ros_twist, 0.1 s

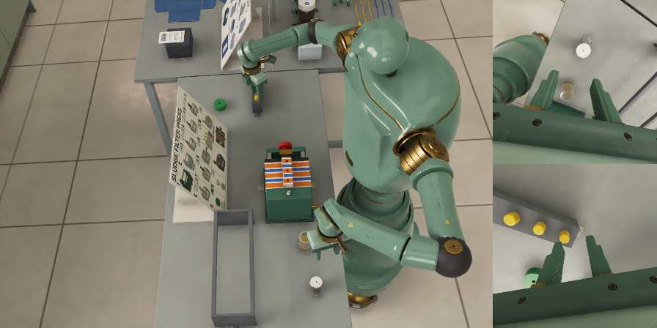R 352 -442 111, -7 7 -100, -34 93 9, 32. L 368 339 239, 1 1 -100, 100 -1 1, 46. Base. Camera 668 910 1584, -10 -57 -81, -96 27 -7

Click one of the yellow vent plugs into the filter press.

right_twist: {linear: {x: 0.007, y: -0.030, z: 0.005}, angular: {x: -0.19, y: -0.10, z: 0.47}}
right_gripper: {position: 0.032}
left_twist: {linear: {x: 0.000, y: 0.000, z: 0.000}, angular: {x: 0.00, y: 0.00, z: 0.00}}
left_gripper: {position: 0.046}
cmd_vel: {linear: {x: 0.000, y: 0.000}, angular: {z: 0.00}}
